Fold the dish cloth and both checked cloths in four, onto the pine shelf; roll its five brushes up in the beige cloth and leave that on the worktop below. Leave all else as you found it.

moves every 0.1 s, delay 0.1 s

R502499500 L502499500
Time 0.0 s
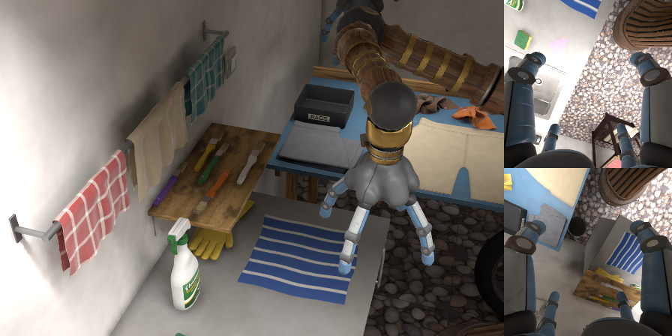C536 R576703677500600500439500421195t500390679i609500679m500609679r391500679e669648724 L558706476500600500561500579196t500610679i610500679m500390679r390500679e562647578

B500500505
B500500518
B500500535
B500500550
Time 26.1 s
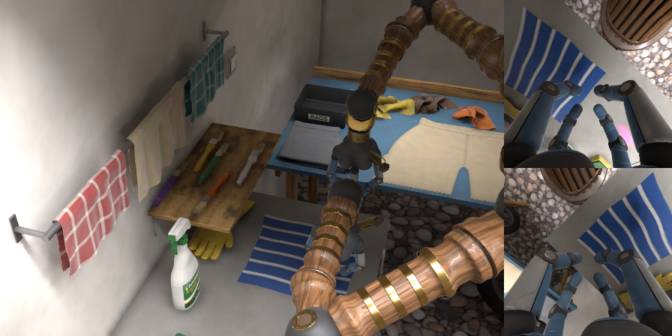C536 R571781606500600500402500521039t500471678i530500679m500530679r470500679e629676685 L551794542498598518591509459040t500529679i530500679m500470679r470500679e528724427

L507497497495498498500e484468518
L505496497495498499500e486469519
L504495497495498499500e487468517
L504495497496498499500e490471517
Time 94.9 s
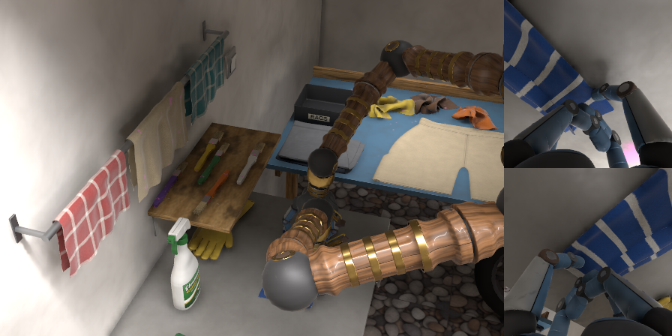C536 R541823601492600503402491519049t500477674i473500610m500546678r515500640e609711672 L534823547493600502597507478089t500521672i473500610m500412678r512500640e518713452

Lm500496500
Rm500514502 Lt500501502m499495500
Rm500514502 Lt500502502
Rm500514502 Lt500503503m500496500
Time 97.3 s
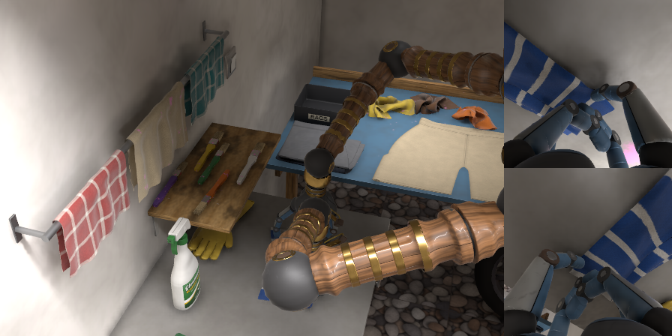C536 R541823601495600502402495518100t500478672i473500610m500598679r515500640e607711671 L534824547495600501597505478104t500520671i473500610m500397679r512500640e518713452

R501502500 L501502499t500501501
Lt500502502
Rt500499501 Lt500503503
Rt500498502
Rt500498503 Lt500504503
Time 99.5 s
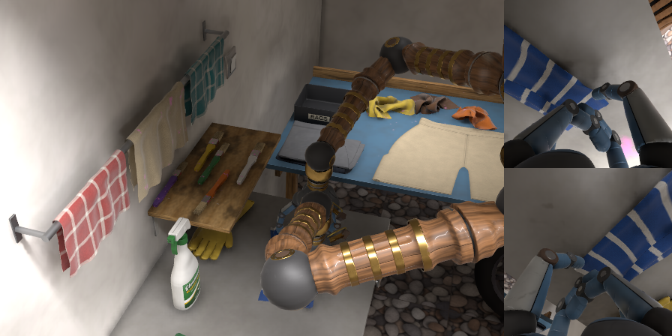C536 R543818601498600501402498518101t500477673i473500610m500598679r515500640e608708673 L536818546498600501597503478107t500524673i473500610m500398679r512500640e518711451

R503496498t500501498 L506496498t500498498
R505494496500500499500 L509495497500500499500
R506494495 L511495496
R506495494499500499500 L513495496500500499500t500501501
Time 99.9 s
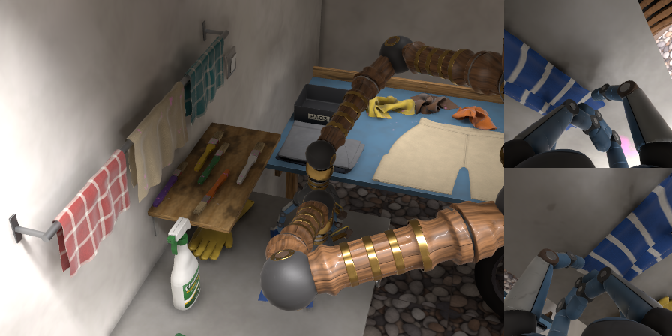C536 R545816600499600501402498518100t500478672i473500610m500598679r515500640e608708673 L539817546498600500598502478105t500522672i473500610m500398679r512500640e518711450

R506496494499500498500t500500501 L514497496499500498500t500501502
R508498494499500498500t500499502 L514498496499500498500t500502502
R509500494t500498502 L514499496e500501501
R509502493500501499500 L513501496500500499500t500499498e500501502
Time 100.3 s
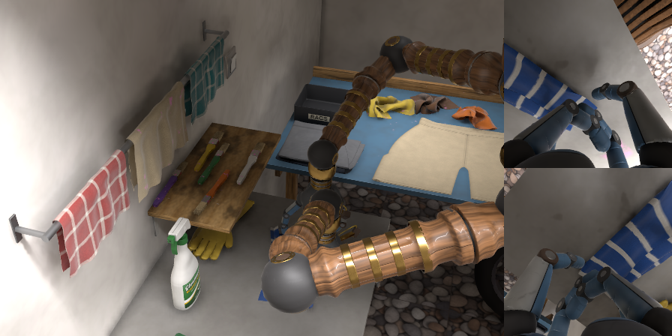C536 R547815598501600500402501518101t500477673i473500610m500598679r515500640e609708673 L544816544500600500598500478106t500523673i473500610m500398679r512500640e518711449

R509504493t500501498 L512504497t500498498
R508507494t500502498 L511507497
R507508495 L508507498
R506506496 L506506498t500501501
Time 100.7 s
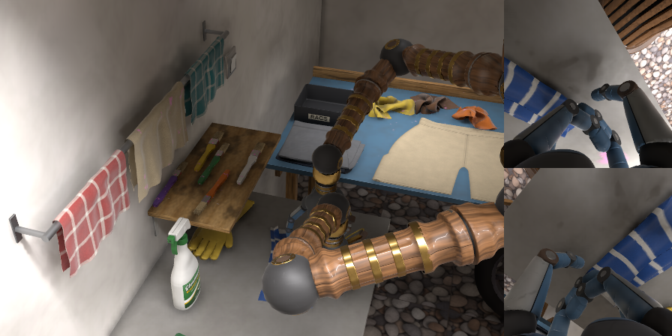C536 R551818595502600500402502519100t500478672i473500610m500598679r515500640e609710672 L549818543501600500598499478104t500522672i473500610m500398679r512500640e519713450

R503503498t500499501 Lt500502502
Rt500499502 Lt500502502
R501499499t500498502
Lt500499498
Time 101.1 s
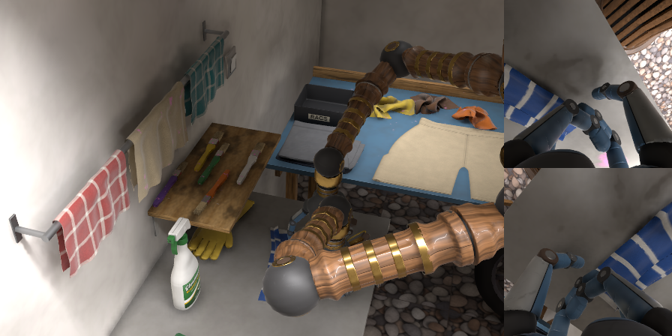C536 R552819594502600500402502519101t500477673i473500610m500598679r515500640e609711672 L550819543501600500598499478106t500524674i473500610m500398679r512500640e519714450

Rt500501498
Rt500502498
hold
Lt500500501
R501500500t500499501 Lt500501502
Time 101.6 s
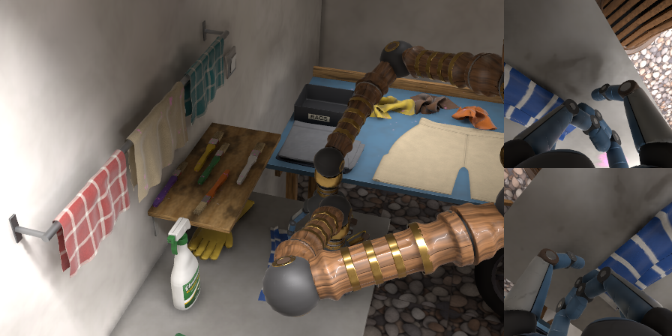C536 R552819594502600500402502519100t500478672i473500610m500598679r515500640e609711672 L550819543501600500598499478105t500522671i473500610m500398679r512500640e519714450

Rt500498502 Lt500502502
Rt500498502 Lt500501502
Lt500499498
Rt500502498
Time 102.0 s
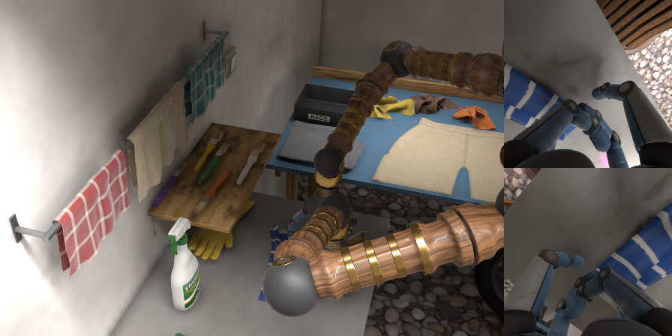C536 R552819594502600500402502519102t500476674i473500610m500598679r515500640e609712672 L550819543501600500598499478107t500524674i473500610m500398679r512500640e519714450

hold
L500500500
R499500500 L499501500t500500501
R497501500t500499501e496498498 L498501500t500501502
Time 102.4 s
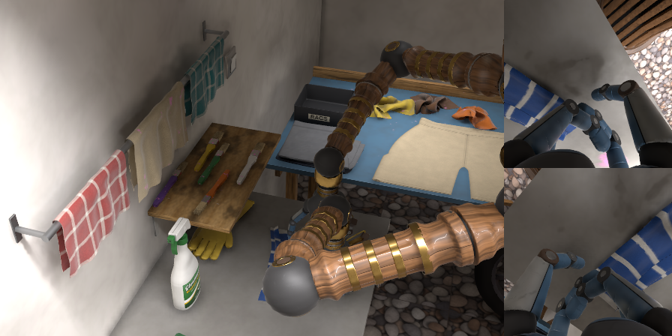C536 R552819594502600500402502519100t500479672i473500610m500598679r515500640e609712672 L550819543501600500598499478105t500522671i473500610m500398679r512500640e519714450

R496501500t500498502 L497501500t500502502
R496501500t500497503 L496501500t500501502
R496501500t500498502 L496501499t500499498
R496500500t500501498 L496500500
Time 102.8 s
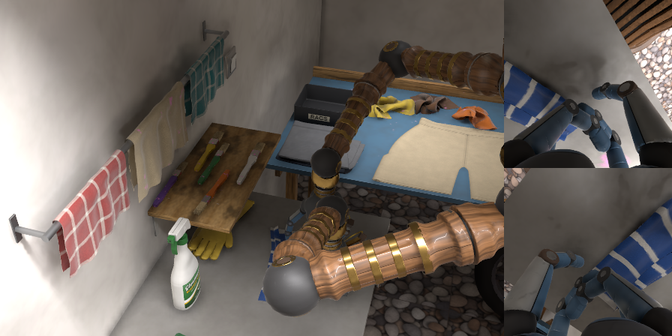C536 R550820595502600500402502519102t500476674i473500610m500598679r515500640e608711671 L548820543501600500597498478107t500524674i473500610m500398679r512500640e519714450

R495500500t500502497 L495500500
R495500500t500502498 L495500500
R495499500 L495500501t500500501
R494499501t500500501 L494499501t500501502
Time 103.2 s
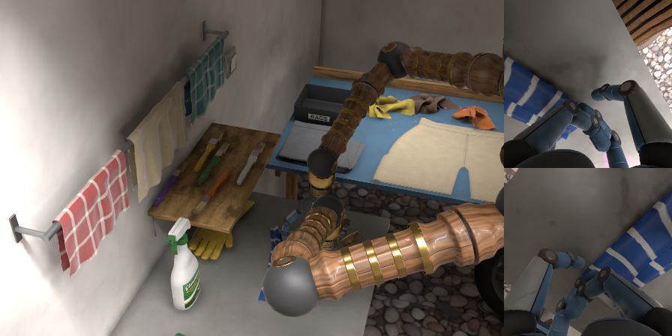C536 R547820595502600500402502519100t500478672i473500610m500598679r515500640e607711671 L546820544501600500597499478105t500522671i473500610m500398679r512500640e519714449

R494499501t500499501 L494499501t500502502
R494499501t500498502 L493499500t500501502
R494499500 L493500500500500500500t500499498e498495503
R494499500t500501499 L493500501t500498498e498496503
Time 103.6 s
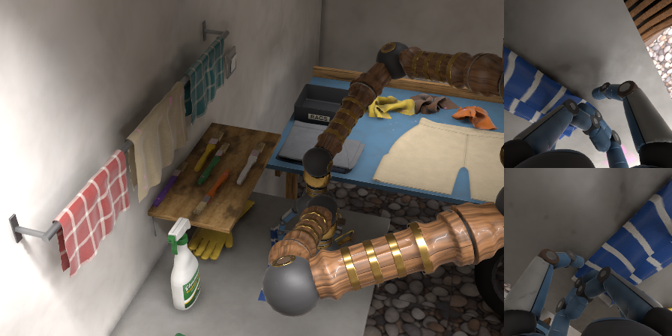C536 R544820596502600500402502519101t500477673i473500610m500598679r515500640e606711670 L543820544502600500597498478107t500524673i473500610m500398679r512500640e519714449

R493499501t500502497 L493499501
R493499501t500502498 L493499501
R494500500e494498496 L493499501t500501501
R494500500t500499501 L493500501t500501502
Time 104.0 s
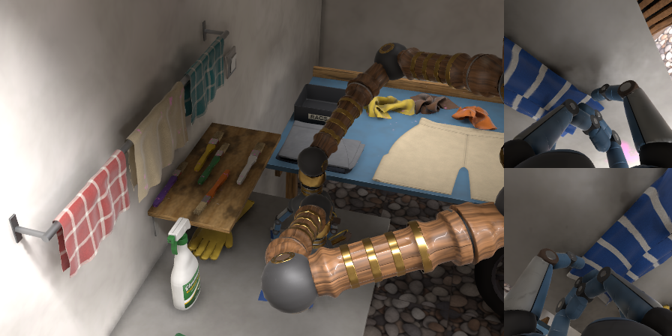C536 R541820596502600499402502519100t500478672i473500610m500598679r515500640e604712669 L539820545502600500598498478105t500522672i473500610m500398679r512500640e518712450

R493499501t500498502 L493500501t500502502
R494499501t500498502 L493500501t500501502
R494499500 L493499501t500499498
R494499500t500502498 L493499501
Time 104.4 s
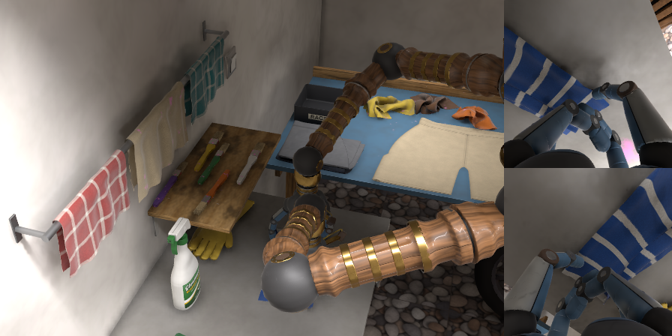C536 R537820597502600500402502519102t500476674i473500610m500598679r515500640e603711668 L535820546502600500598498478107t500524674i473500610m500398679r512500640e518712450

R494499501 L493499501
R495499501 L493499501
R495499500 L493499501t500500501
R495499500t500499501 L494499501t500501502
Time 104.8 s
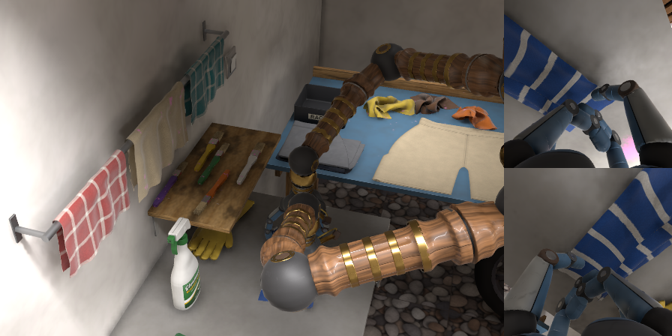C536 R535820598502600500402502519100t500478672i473500610m500598679r515500640e602711667 L532820547502600500598498478105t500522671i473500610m500398679r512500640e518712451

R496499500t500498502 L494500501t500502502
R496499500t500498503 L495500501t500502502
R496499500 L496499501t500499498
R497500500t500501498 L496499500t500498498e499498503
